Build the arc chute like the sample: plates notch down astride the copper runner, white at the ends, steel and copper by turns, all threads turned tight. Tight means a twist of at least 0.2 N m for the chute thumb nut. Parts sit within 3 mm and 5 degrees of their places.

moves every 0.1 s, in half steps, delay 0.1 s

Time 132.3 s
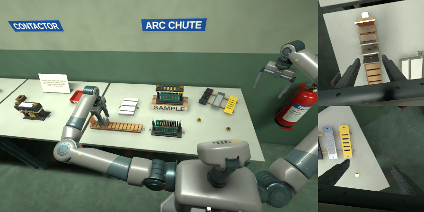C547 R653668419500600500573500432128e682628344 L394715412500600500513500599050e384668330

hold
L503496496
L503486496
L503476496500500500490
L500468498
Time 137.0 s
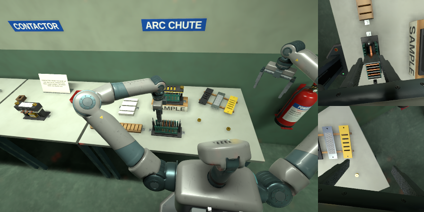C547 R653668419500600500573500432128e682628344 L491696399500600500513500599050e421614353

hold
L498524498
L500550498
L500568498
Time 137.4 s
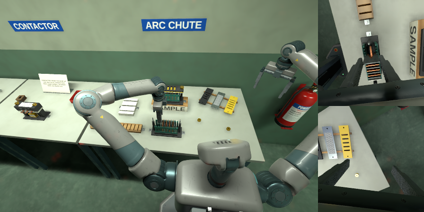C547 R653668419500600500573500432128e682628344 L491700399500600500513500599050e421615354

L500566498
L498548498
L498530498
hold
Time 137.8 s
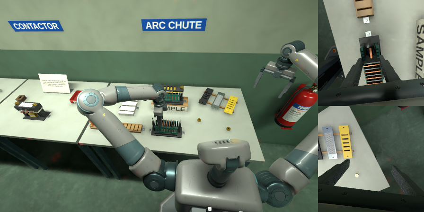C547 R653668420500600500573500432128e682628344 L491710399500600500513500599050e421617358

hold
hold
L498500498500500502510
hold
hold
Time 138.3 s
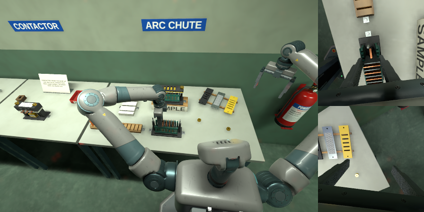C547 R653668419500600500573500432128e682628344 L491710399500600500513500599060e421617358

L500498498
L500496498
L500482498
L494468499500500500506
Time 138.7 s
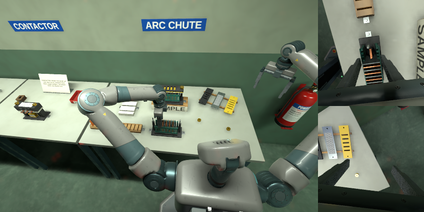C547 R653668419500600500573500432128e682628344 L491710399499600500513500599060e422617358

L465464503
L432470507
L399482512
L381490515
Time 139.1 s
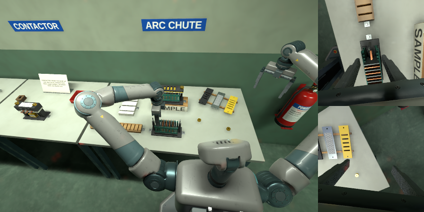C547 R654668419500600500573500432128e682628344 L484705400500600500513500599066e414620352

L372496516
L370498516e422580452
L370498516
L372496516
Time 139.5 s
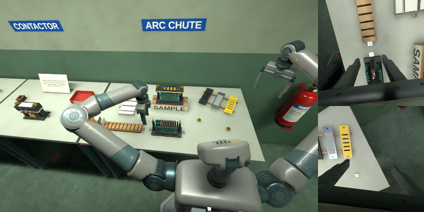C547 R653668419500600500573500432128e682628344 L462704403501600500513500599066e399634342

L372496516
L372496516502500502500
L370496516
L370496516
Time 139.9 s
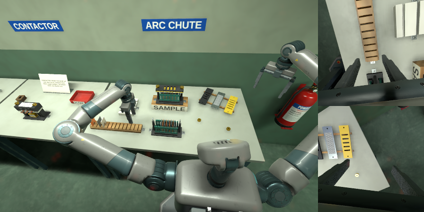C547 R653668419500600500573500432128e682628344 L439703406501600500513500599066e391647335

L370496516
L372496516
L372496516
L372494518
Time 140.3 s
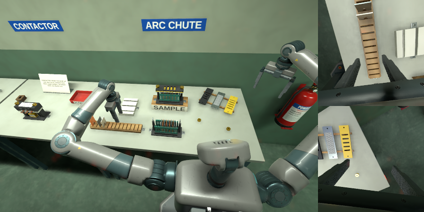C547 R653668419500600500573500432128e682628344 L416703409501600500513500599066e387657331

L370494518e495520503
L370494516
L370496516
L372494516
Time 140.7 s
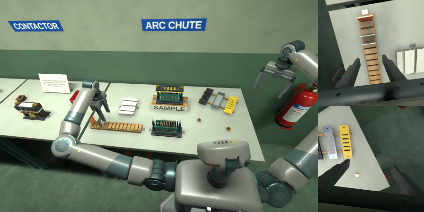C547 R653668420500600500573500432128e682628344 L394703412501600500513500599066e386660331

L376494517
L387496514
L409512511
L436526509
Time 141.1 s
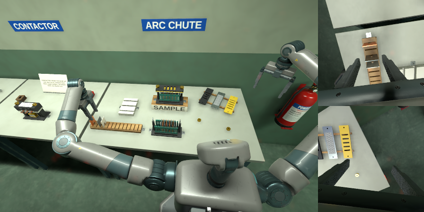C547 R653668419500600500573500432128e682628344 L372703415501600500513500599066e388657334

L465532505
L486528502
L498516498
hold
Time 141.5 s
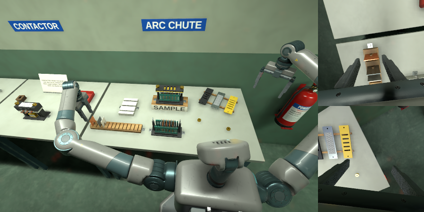C547 R653668420500600500573500432128e682628344 L366709416500600500513500599066e387659335

hold
hold
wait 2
L504496499
hold
